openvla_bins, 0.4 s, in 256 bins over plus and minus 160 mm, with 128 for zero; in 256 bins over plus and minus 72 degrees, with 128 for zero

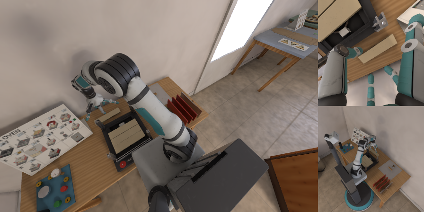R -425 18 788, 0 56 83, -62 -65 44, 76, tips 0 -46 147, 111 -36 131, 27 37 146, -27 37 147, -113 -37 129. Base. Camera 844, 0 -56 -83

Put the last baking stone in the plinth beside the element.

106 143 183 128 127 127 123 128 128 128 128 128 128 128 128 128 128 128 128 128 128 128 128 128 128
